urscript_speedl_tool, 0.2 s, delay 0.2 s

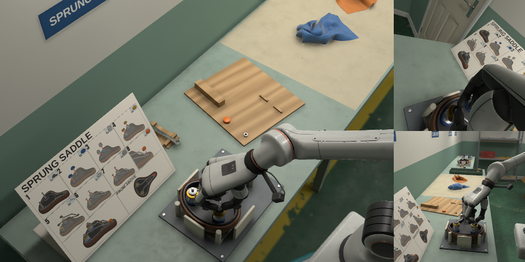R 55 1138 659, -4 100 -1, -100 -4 -1, 0, tips 24 52 154, 26 81 156, 9 63 106, -13 58 95, -30 57 85. Base. Camera 1256, 0 77 63, 100 1 0

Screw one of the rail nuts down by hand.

speedl(in_tool([0.000, 0.000, 0.000, 0.00, 0.00, 0.00]), a=5)
rq_move(244)
set_thumb([-0.031, 0.005, 0.000])
set_index([0.024, 0.000, 0.000])
set_middle([0.000, 0.000, 0.000])
set_ring([0.000, 0.000, 0.000])
set_little([0.000, 0.000, 0.000])
set_base([0.000, 0.000, 0.00])
